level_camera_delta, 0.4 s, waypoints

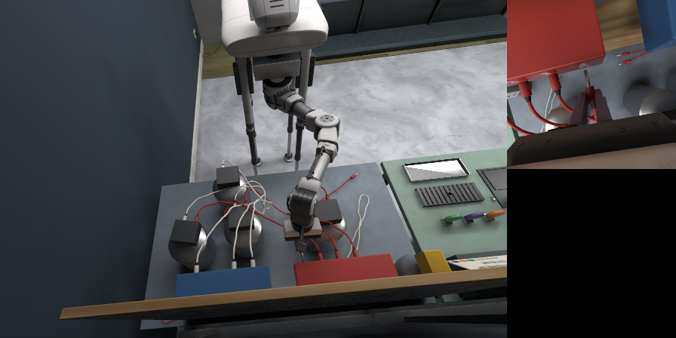R 87 831 210, 1 95 -30, -100 -1 -7, 15. Base. Camera 1910, -8 84 54, 100 9 0

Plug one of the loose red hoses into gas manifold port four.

R501501492499500500485 B500500500
